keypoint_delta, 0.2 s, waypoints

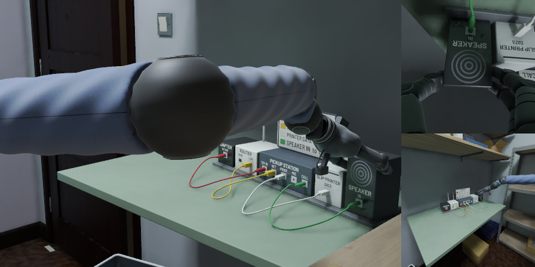R 381 334 1155, 68 53 51, -60 -1 80, 79, tips 0 -52 176, 15 50 178, -15 49 178. Base. Camera 474, 0 22 98, 100 0 0

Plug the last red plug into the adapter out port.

R495495500493498509514499486t500528495i500480497m500480497 B500500500
